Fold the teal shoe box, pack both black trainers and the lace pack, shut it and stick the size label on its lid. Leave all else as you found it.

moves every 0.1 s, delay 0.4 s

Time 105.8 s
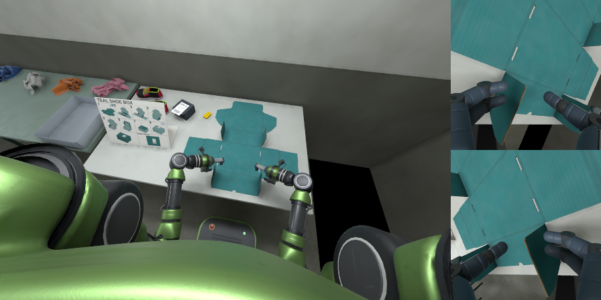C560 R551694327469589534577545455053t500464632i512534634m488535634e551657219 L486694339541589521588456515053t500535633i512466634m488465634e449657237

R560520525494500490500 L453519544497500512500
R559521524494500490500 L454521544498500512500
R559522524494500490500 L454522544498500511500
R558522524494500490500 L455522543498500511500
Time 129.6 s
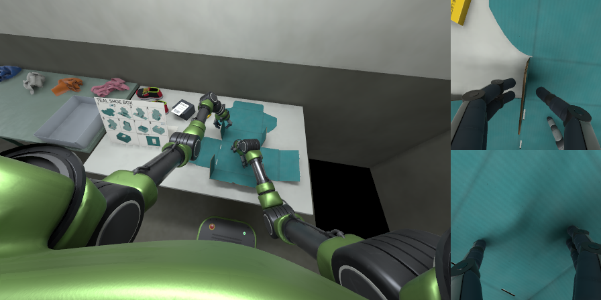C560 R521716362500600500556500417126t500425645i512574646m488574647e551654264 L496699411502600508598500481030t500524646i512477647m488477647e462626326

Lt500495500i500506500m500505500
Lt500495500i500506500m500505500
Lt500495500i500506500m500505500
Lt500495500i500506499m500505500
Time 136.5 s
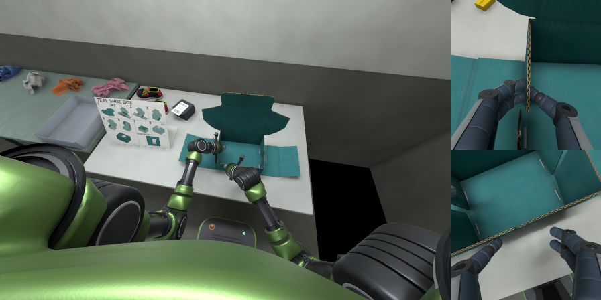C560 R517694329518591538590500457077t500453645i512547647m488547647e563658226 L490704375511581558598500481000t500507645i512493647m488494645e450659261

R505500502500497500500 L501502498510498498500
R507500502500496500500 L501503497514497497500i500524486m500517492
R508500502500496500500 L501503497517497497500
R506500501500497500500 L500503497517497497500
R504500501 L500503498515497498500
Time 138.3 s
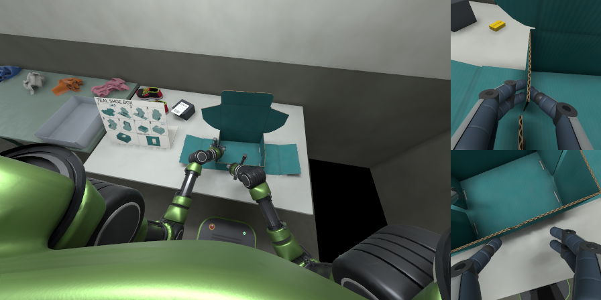C560 R521693330516591539593500463078t500451646i512547647m488547647e563658225 L490703375509565576599500488000t500508645i512494647m488494645e448659251

R577493488487507506500
R579494491486509506500 Li500524485m500515493
R579496496486514507500
R579498502486520508500
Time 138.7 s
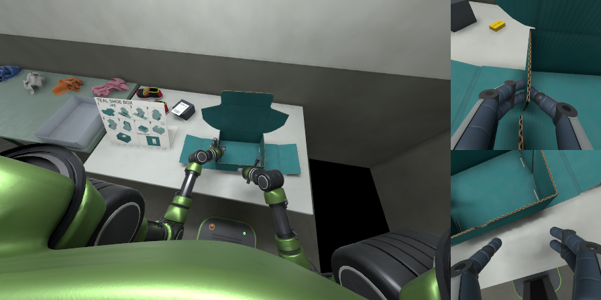C560 R537690322513594532592501462078t500451646i512547647m488547647e562656216 L490703375509564576599500488000t500508645i512494647m488494645e448659252

R579500509486527510500
R578502514486531511500
R576504521488534511500
R574504528489534510500
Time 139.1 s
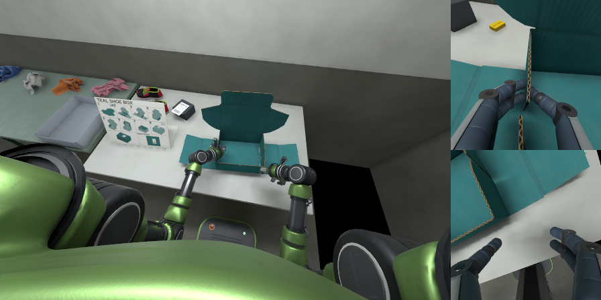C560 R563689320507598516587502450078t500451646i512547647m488547647e554657220 L490703375509565576599500488000t500508645i512494647m488494645e448659251

R571506536492533509500
R567507542494531508500
R560512547496530508500
R552518548496528507500
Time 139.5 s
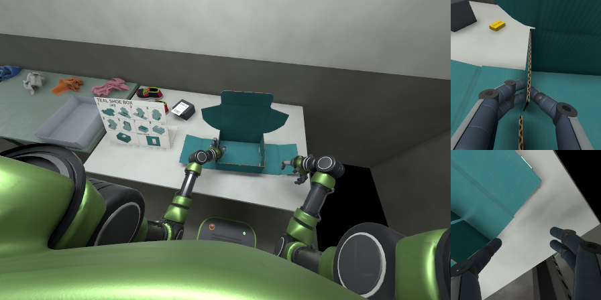C560 R589690324496600500563503423078t500451646i512547647m488547647e558659238 L490703375509565576599500488000t500508645i512494647m488494645e447659251

R538529544497524507500 Li500525484m500515494
R525538538498519507500
R512542527499513505500
R503540517500508503500
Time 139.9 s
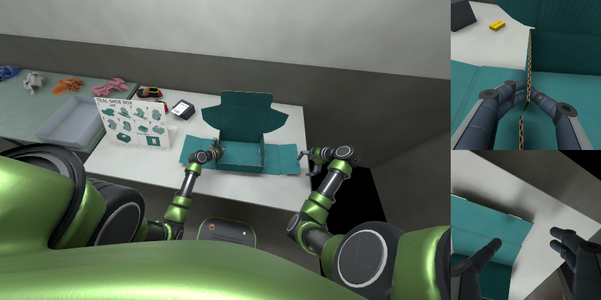C560 R611693338484599496531501405078t500451646i512547647m488547647e572656255 L489703375509565576599500488000t500508645i512494647m488494645e447659251

R498532508
R496522503501502500500
R493510501
R489500501
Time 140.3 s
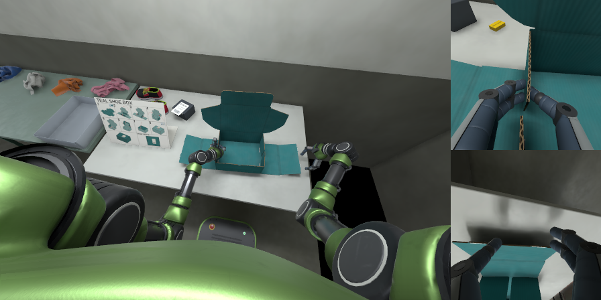C560 R620706350475597497511500401078t500451646i512547647m488547647e581650266 L489703375509565576599500488000t500508645i512494647m488494645e447659251

R486491501
R483485501
R482481501501500501500 Li500526484m500514495
R480481501502500502500
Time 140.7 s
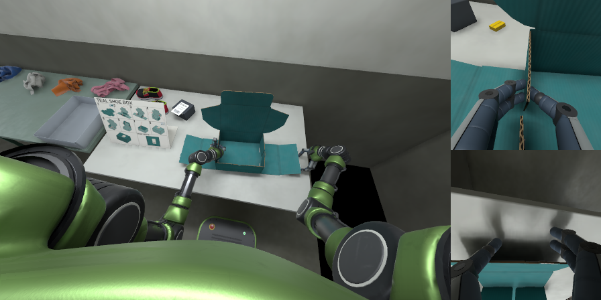C560 R618713352474596498508500400078t500451646i512547647m488547647e582650268 L489703375509564576599500488000t500508645i512494647m488494645e447659251

R479483501505501504500
R476487501507502506500
R472494502510503507500
R469501503511504508500
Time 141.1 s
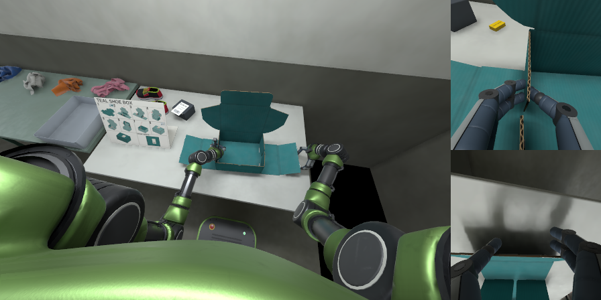C560 R613708353474596499507501400079t500451646i512547647m488547647e579651266 L489703375509564576599500488000t500508645i512493647m488494645e447659251

R469509504512505507500
R471512504511505506500
R473515504510504504500
R476514504508504502500
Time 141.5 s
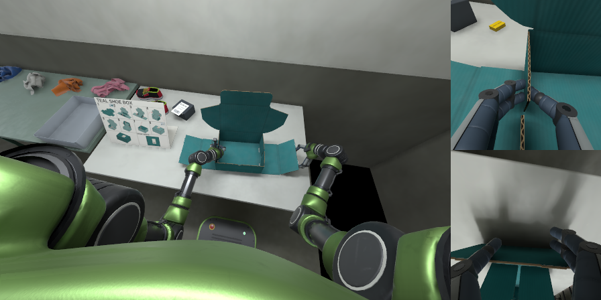C560 R606704354468594509504511401079t500451646i512547647m488547647e575654262 L489703375509564576599500488000t500508645i512493647m488494645e447659251

R480508503506503500500t500500499
R482502502505502499500
R485492501504501498500 Li500527482
R486485500504501498500
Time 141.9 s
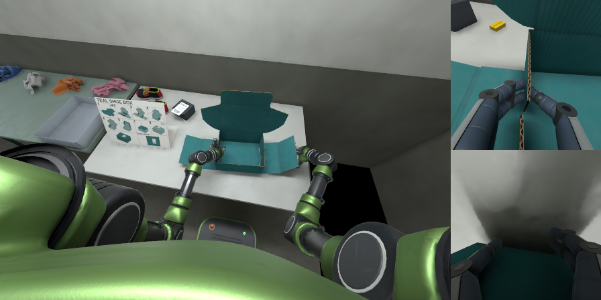C560 R596708356462590523497524403078t500451646i512547647m488547647e569656255 L490703375509564576599500488000t500508645i512493647m488494645e447659251

R485478500504500497500t500500501
R483475500504498496500
R479475500505497495500
R475477500506495494500m500501500
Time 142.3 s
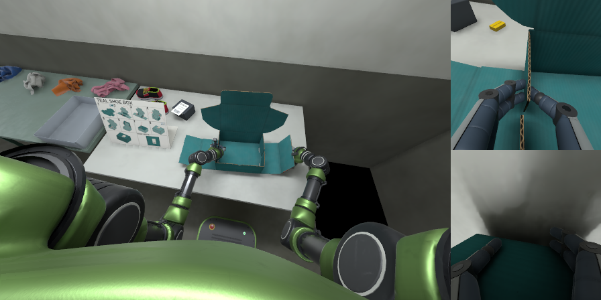C560 R590708357463588529494529404078t500451645i512547647m488547647e566657251 L489703375509564576599500488000t500508645i512493647m488494645e447659251

R471480500507493493500
R469481501508490491500
R468483501508487490500
R469485501508485489500
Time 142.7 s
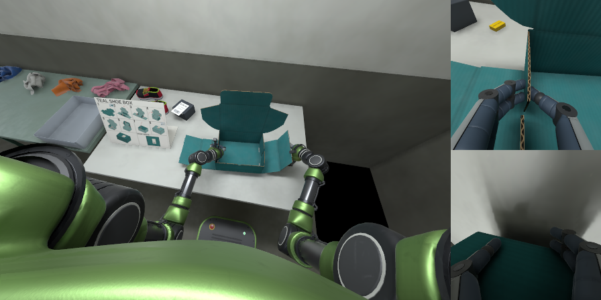C560 R585700357467588533497534406079t500450646i512547647m488547647e563658247 L489703375509564576599500488000t500508645i512493647m488494645e447659251

R471486502508482489500t500502500
R472487502508481490500
R474489503507479491500
R476492503506478492500
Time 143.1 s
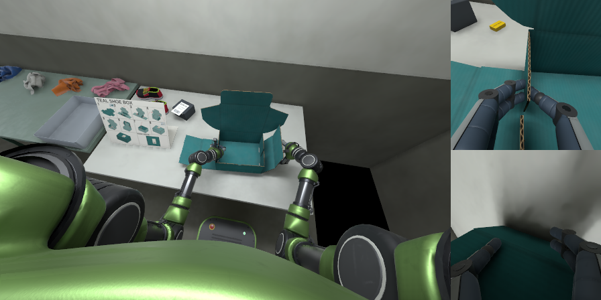C560 R575694358472588538512542410079t500451646i512547647m488548647e560659242 L490703375509564576599500488000t500508645i512493647m488494645e447659251

R478494503506478493500
R479496503506478493500
R480499502505478493500t500499500
R480500502504477493500t500498500
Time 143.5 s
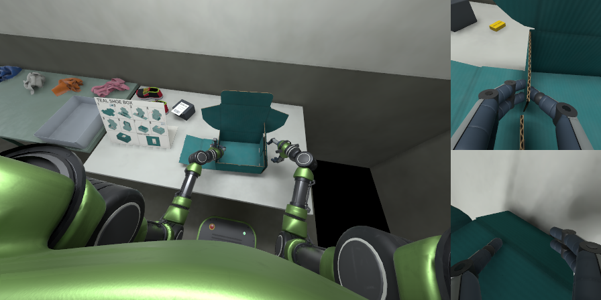C560 R566690359474588540536547420078t500452646i512547647m488548647e559659241 L490703375509564576599500488000t500508645i512494647m488494646e447659251

R482501504504477493500t500497500
R485502504504477493500
R488503505503477492500t500498500
R490503505503477492500
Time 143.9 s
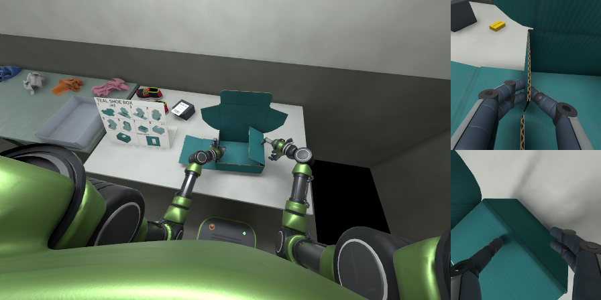C560 R559688360472588539559548435077t500453646i512547647m488548647e559658244 L489703375509564576599500488000t500508645i512493647m488494646e447659251

R490502505503477492500
R489503504503477492500
R488504503502479491500 Lt500477487i500528482m500513495
R488506501501481489500
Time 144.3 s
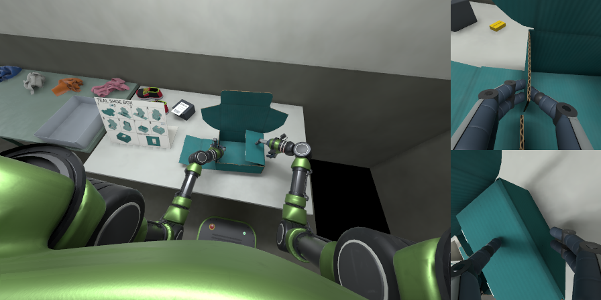C560 R555688361469588535578545457079t500451645i512547647m488548647e561658251 L490703375509564576599500488000t500508645i512493647m488494646e447659251

R491507500499486486500t500501500
R494509499497490483500
R498511500495494481500
R501514500494497480500
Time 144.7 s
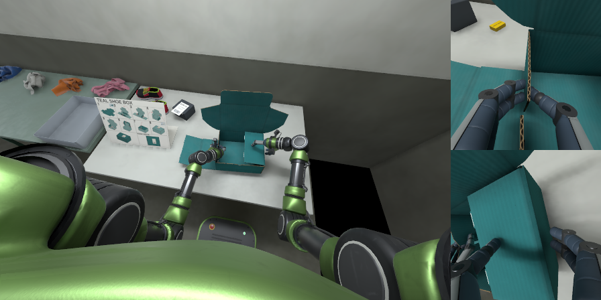C560 R551690363469590530590538480080t500450645i512547647m488548647e563656258 L490703375509564576599500488000t500508645i512493647m488494646e447659251

R504518500494499482500
R506521499494500486500t500501500
R508524499496500490500
R508525499497500494500
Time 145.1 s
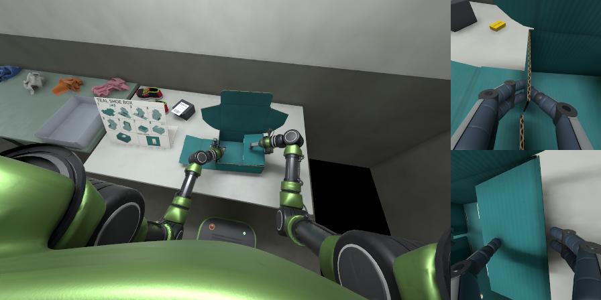C560 R550693363484596524598519491079t500451645i512547647m488548647e562655263 L490703375509564576599500488000t500508645i512494647m488494646e447659251

R507524499
R505522499
R503518499
R501513500t500501501
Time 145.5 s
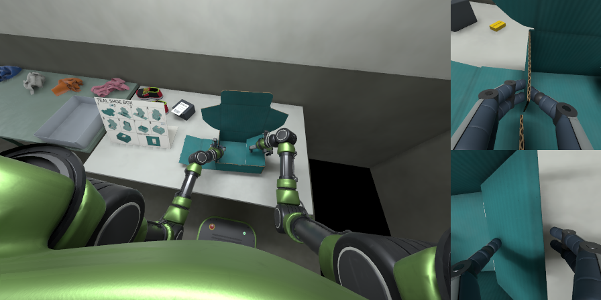C560 R552700362500598518600502490079t500451645i512547647m488548647e561654265 L490703375509564576599500488000t500508645i512494647m488494646e448659251

R500507500
Rt500502501 Li500528481m500512495
hold
hold
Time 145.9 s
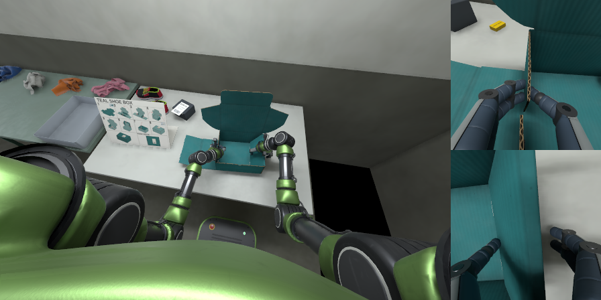C560 R554708362501599517600501490079t500451645i512547647m488548647e561654265 L490703375509564576599500488000t500508645i512494647m488494646e447659251

Rt500499500i500483500m500482500
Rt500510499m500483500
Rt500520500i500484500m500484500
Ri500486499m500485499
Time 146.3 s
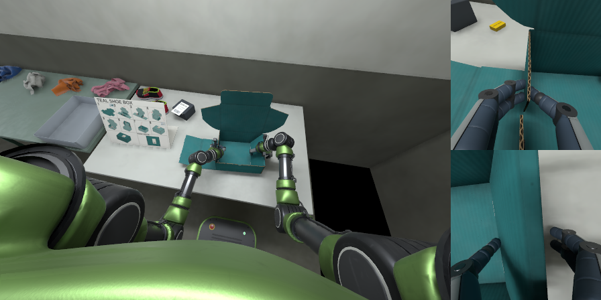C560 R554709362501599517600501490079t500451646i512547647m488548647e561654266 L490703375509564576599500488000t500508645i512494647m488494646e447659251

Ri500489500 L501505498505501500500
Rt500508499
Rt500505499i500496500
Ri500496499m500495500
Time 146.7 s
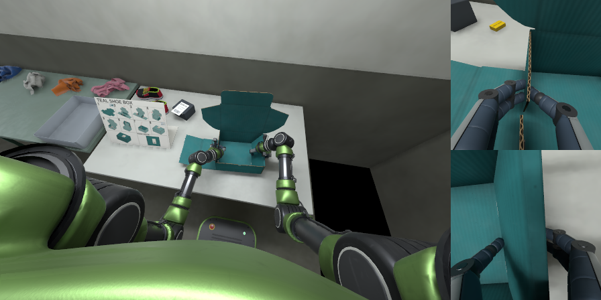C560 R554709362501599517600501490054t500460646i512531647m488531647e561654265 L490703375509564576599500488000t500508645i512494646m488494646e448659251

Ri500494498m500494500
Ri500493498m500492500
Ri500492498m500492499
Ri500492497m500492498
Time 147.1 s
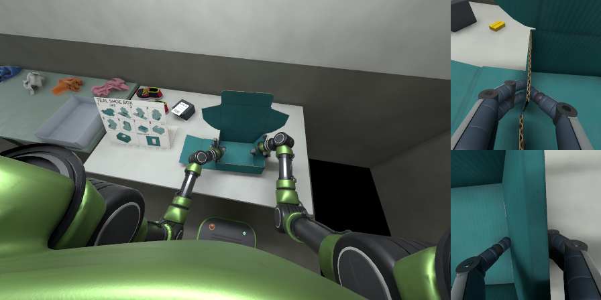C560 R554709362501599517600501490038t500468646i512523647m488523647e561654265 L490703375509564576599500488000t500508645i512494646m488494646e447659251

Ri500492497m500492497
Rt500505498i500497499m500494498
Rt500516495i500490497m500487496 Li500529480m500512496
R499499499t500526491i500482494m500480492
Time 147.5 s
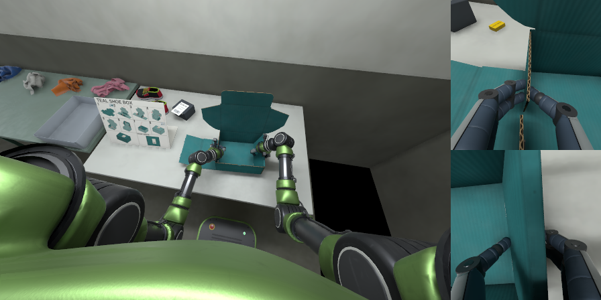C560 R554709362501599517600500490036t500468646i512521647m488521648e561654265 L490703375509564576599500488000t500508645i512494646m488494646e447659251

R500499498t500526490i500478491m500476490
R501499498t500521492i500477491m500475489
R502499498m500475490
R503499499
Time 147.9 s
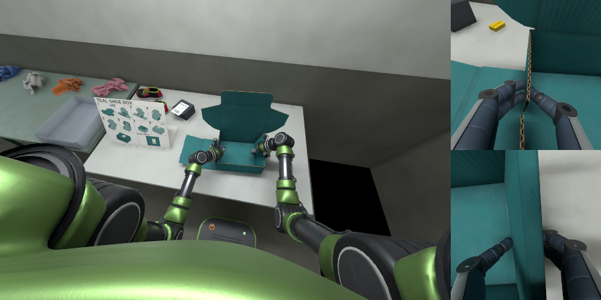C560 R554709362501599517600500490027t500474644i512519646m488519647e561654265 L490703374509564576599500488000t500508645i512494646m488494646e447659250

R503499499500499500500
R504499499i500481492m500479491
R504499498
R504499498
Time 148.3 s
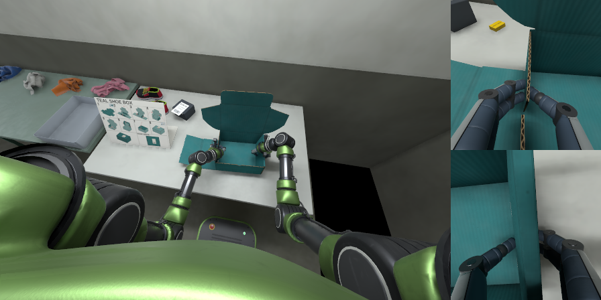C560 R555709362501599517600500490021t500478643i512516645m488515646e561654265 L490703374509564576599500488000t500508645i512494646m488494646e447659250

hold
R503499499t500520493i500485493m500483492
hold
hold
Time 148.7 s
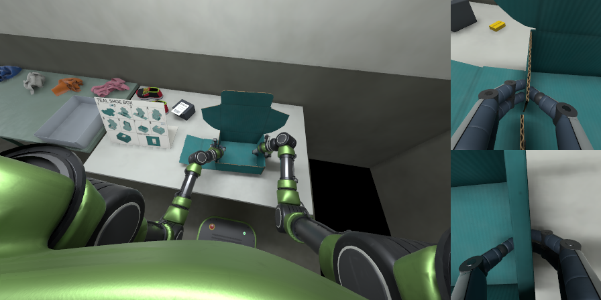C560 R556709362501599517600501491017t500478643i512512645m488512645e561654265 L490703374509564576599500488000t500507645i512494646m488494646e447659250

hold
hold
hold
R502499501501500500500
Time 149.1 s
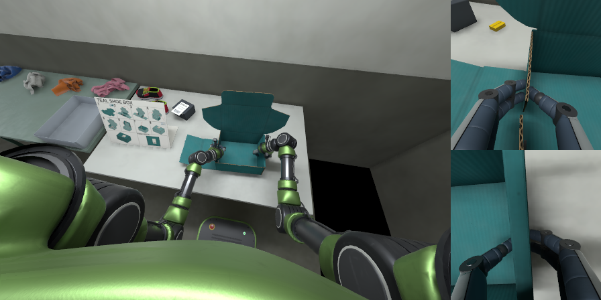C560 R557709361501599517600501491016t500478643i512512645m488511645e562654265 L490703375509564576599500488000t500507645i512494646m488493646e448659250

R502499501501500502500
R502499500501500504500
R502499500501500505500 Lt500478488m500513494
R502499500501500506500
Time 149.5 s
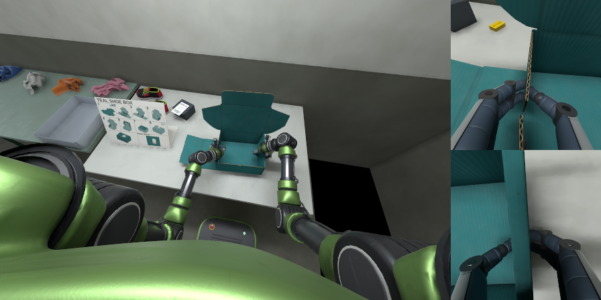C560 R557709361501599517600501491016t500478643i512512645m488511645e562654265 L490703375509564576599500488000t500507645i512494646m488493646e448659251

R502499500501500507500
R502499500501500507500t500520492i500483492m500482492
R501499500501500506500
R500499500500500503500
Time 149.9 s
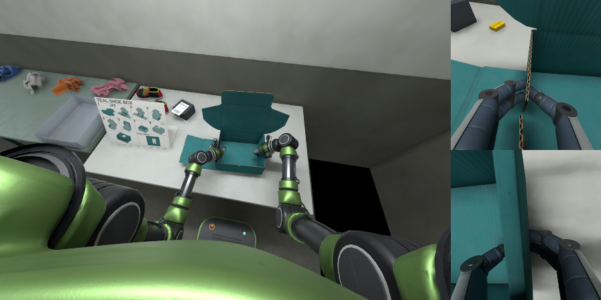C560 R557709362496598518599505491014t500479643i512511644m488511645e562654265 L490703375509564576599500488000t500508645i512494646m488494646e448659251

R499499499500500500500
R498499499500500497500t500517494i500485494m500483493
R497499499500500494500
R497499499499500492500
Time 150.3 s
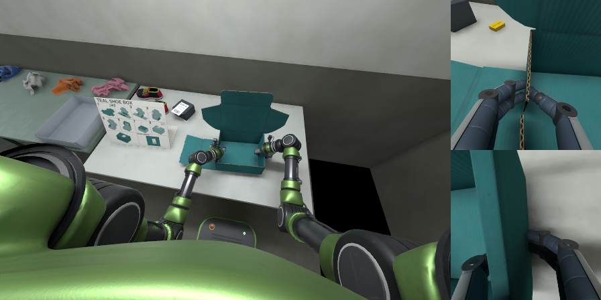C560 R557709362489598519599513491009t500482642i512508643m488508644e563654265 L490703375509564576599500488000t500508645i512494646m488494646e447659250

R497499500499500492500t500516493i500485492m500483492
R497499500499500494500
R498499499500500496500
R498499499500500497500
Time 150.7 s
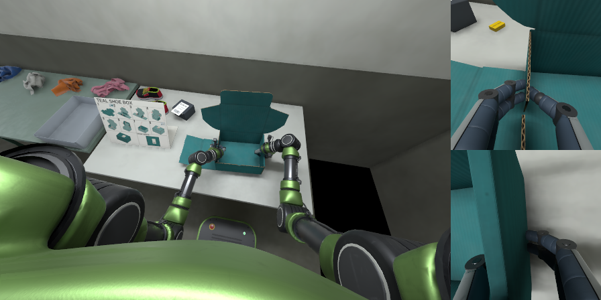C560 R557709362493598518599508491004t500485642i512507644m488506644e563654265 L490703374509564576599500488000t500508645i512494646m488494646e447659250

hold
hold
hold
R498500499t500510497i500489495m500488495 L500505499502500500500t500483491i500524484m500508497
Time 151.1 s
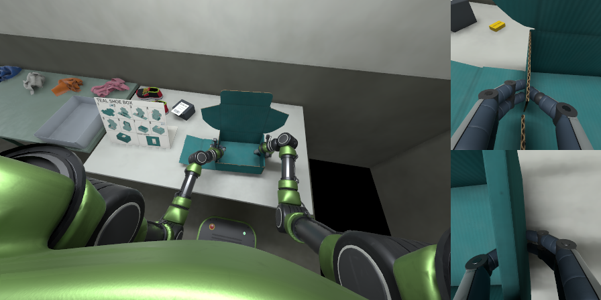C560 R557709362500598518600501491004t500486642i512507644m488506645e562654265 L490703374509564576599500488000t500508645i512494646m488494646e447659250

R498502499t500506498i500492496m500491496 L500505499499500500500t500486494i500521488m500505499
R498505499t500503500i500494497m500492497 L500504500495499501500t500489495i500518490m500503499
R497507499500500499500t500502500i500494497m500494497 L499503501492498501500t500491497i500515492
R497509499t500500501i500495498m500494498 L499502502491498501500t500492497i500514493
R497512499499500498500m500495498 L498501502492498501500t500493498i500513494
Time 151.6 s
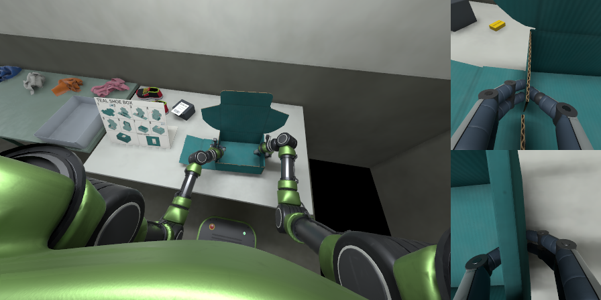C560 R557709362502598517600500491004t500485642i512507644m488507645e561654265 L489704374509565575599500488000t500508645i512494646m488493646e447659251

R497514499i500497499m500496499 Li500512495
R497514499499500498500t500501499i500498499m500497499 L499502500i500511495m500503499
R497514499i500498500m500498500 Lt500493497
R497516498500500498500t500502499i500500501 Li500510495
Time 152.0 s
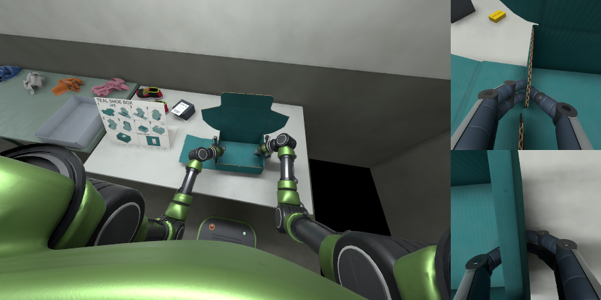C560 R557711362502598518600499491006t500484644i512507644m488506645e561654265 L489704375507572569600500490000t500508645i512494646m488492647e448659254

R497518498 Lt500494497
R498519498t500503499i500498500m500496499
hold
Lt500494498
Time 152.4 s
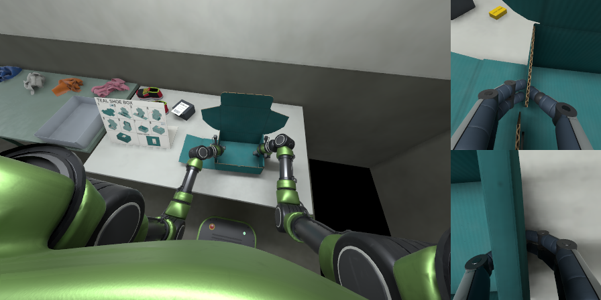C559 R557713363503598517600498491006t500483644i512507644m488506645e561654267 L489704375506574567600500491000t500509646i512494646m488492647e448659256

hold
Li500509496
hold
Rt500502500m500497499 Lt500495498i500507497m500502499
R498518498t500501500i500499500m500499500 L500502500t500498500i500502499m500501500
R498517498t500499500i500501500m500501500 Lt500501500i500499500m500499500
Lt500502500i500498500m500498500
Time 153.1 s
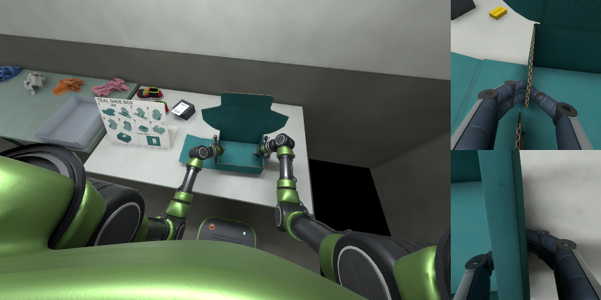C559 R557713363503598517600498491006t500484643i512508645m488507645e562654268 L489704376506574567600500491000t500509646i512493646m488492647e449659257

Lt500504500i500497500m500496500
L500501501500501500500t500504500i500496500m500495500
R498516498 L500500501t500511500i500488500m500489500
R498515498m500499500 L500499501499501500500t500518500i500481500m500482500
R498513498 L500498501t500524500i500476500m500476500
R498512498t500501500 L499493499496500500500t500527500i500472500m500473500
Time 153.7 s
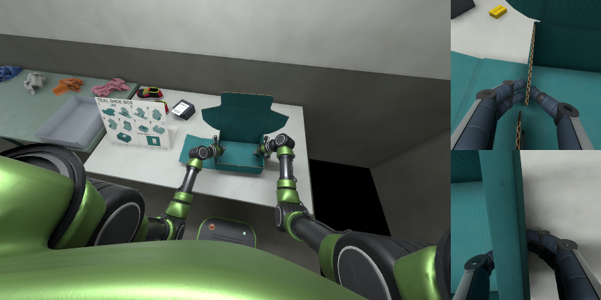C559 R557713363503598517600499492009t500483643i512509645m488508646e562654267 L489704375506574567600500491005t500512646i512491647m488489647e449659256

R498511498 L499487496493499501500t500521499i500478499m500479499
L497472493486497501500i500486499
L494461490479493501500
Rm500498499 L486454490474487499500i500497500m500497500
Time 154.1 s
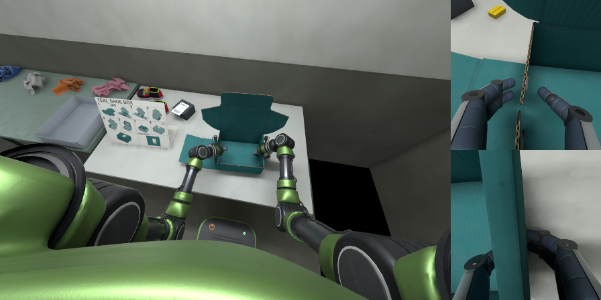C559 R557713363503599517600499491009t500482644i512509645m488508646e561654267 L489704375507575566599500490045t500532646i512471647m488470647e449659256

Rt500501499 L476456492471481498500
L463465497473475496500
L453475503475470495500
L445486506478466495500
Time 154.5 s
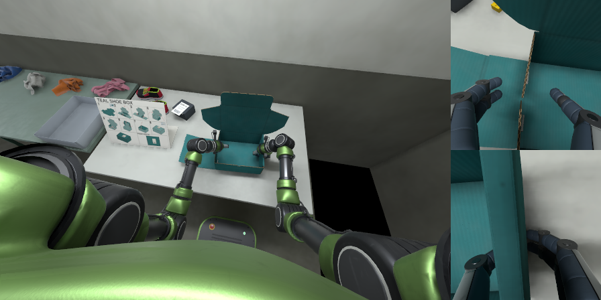C559 R557712363503598517600499491009t500483644i512509645m488508646e561654267 L488694372504585553600499494078t500549645i512453646m488453646e449659259

L441493508480464494500
L436500507482463493500
L432506506484463491500
Rm500498499 L429513503486463489500
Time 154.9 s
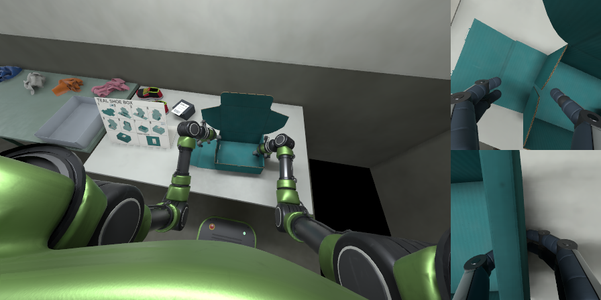C559 R557713363503598517600498491008t500483643i512509645m488508646e561654267 L475683370497597524597497525080t500549645i512452646m488452647e450658270

L428518501488463488500
L432526500490465489500
Rt500502500 L439532500491467489500
L455541500493473491500
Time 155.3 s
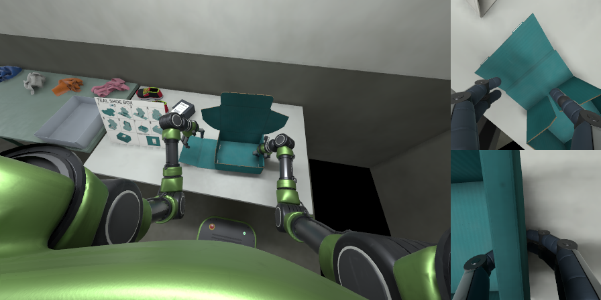C560 R557713363503598517600498491008t500483643i512509645m488508646e561654266 L453683371502600502577498564080t500549645i512452646m488452647e447656278

L470546500495479493500
Rt500501500 L485545500497487495500
L494540500499493498500
L500529500500497499500
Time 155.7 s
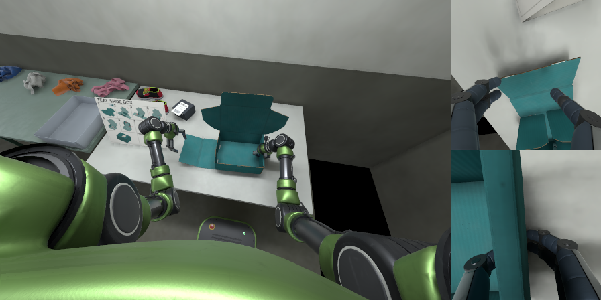C559 R557713363503598517600498491008t500483643i512509645m488508646e561654267 L431692371518598493544499590080t500549645i512452646m488452647e442656280

L504519500
L509506499
L514497498
L518489498501500499500
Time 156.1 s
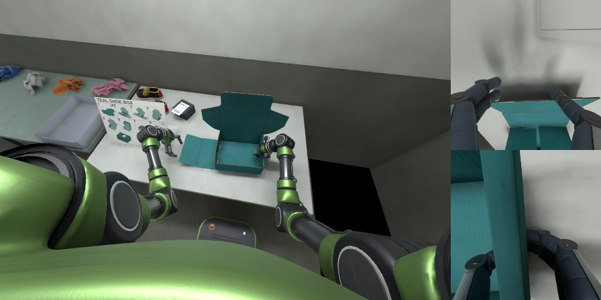C560 R557713363503598517600499492008t500483643i512509645m488508646e562654266 L425707371525597493529500596080t500549645i512452646m488452647e439656279

L521486498502499497500
Rm500497499 L523485497504499494500
L526488497506498493500
Rt500500499i500499500 L528494497508497491500
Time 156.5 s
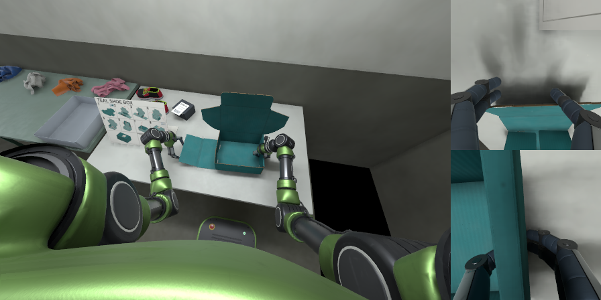C560 R557713363503598517600499492008t500483643i512509645m488508646e561654266 L429709371525597493528500596080t500549645i512452646m488452647e440656278

L531502497509496491500
L531510498510495491500t500500501
Rt500500501 L530513500510495492500
Rt500500501 L527516499509495494500
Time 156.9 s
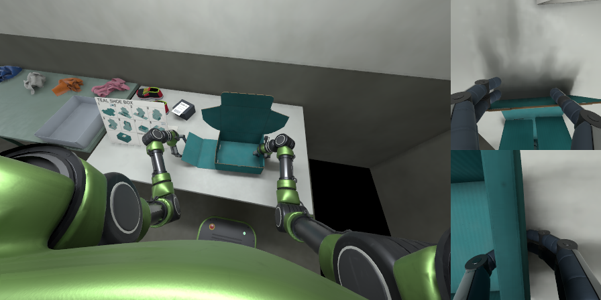C559 R557713363503598517600499492008t500484643i512509645m488508646e562654267 L436703371531595500525492596079t500549645i512452646m488452647e443657274

Ri500499499 L524514499507496496500
Rt500501500 L520507499506497498500
L517499499505498500500
L515489498504499501500
